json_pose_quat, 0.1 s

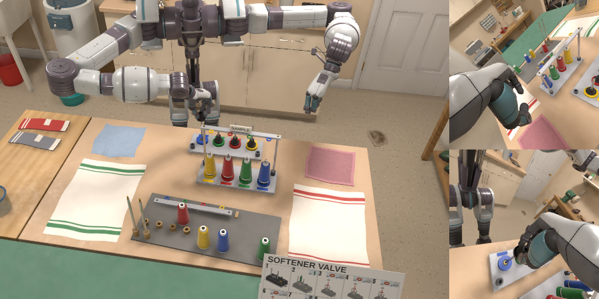R 323 11 191, 0 2 -100, -56 83 2, 16, tips 21 39 153, 34 74 154, 9 75 155. L 524 454 335, 0 0 -100, -77 64 0, 15, tips 24 -33 134, 26 -82 136, 8 -55 93. Base. Camera 1786 -71 1372, -71 9 -69, 12 99 1
{"right": {"position": [0.323, 0.011, 0.191], "rotation": [0.002, -0.290, 0.957, 0.010], "gripper": 0.016, "thumb": [0.021, 0.039, 0.153], "index": [0.034, 0.074, 0.154], "middle": [0.009, 0.075, 0.155]}, "left": {"position": [0.524, 0.454, 0.335], "rotation": [0.000, 0.424, -0.906, -0.001], "gripper": 0.015, "thumb": [0.024, -0.033, 0.134], "index": [0.026, -0.082, 0.136], "middle": [0.008, -0.055, 0.093]}, "base": [0.000, 0.000, 0.000]}

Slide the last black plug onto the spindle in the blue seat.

{"right": {"position": [0.323, 0.011, 0.181], "rotation": [0.001, -0.290, 0.957, 0.009], "gripper": 0.001, "thumb": [0.022, 0.052, 0.149], "index": [0.033, 0.070, 0.153], "middle": [0.009, 0.067, 0.152]}, "left": {"thumb": [0.024, -0.033, 0.133], "index": [0.025, -0.082, 0.135]}}
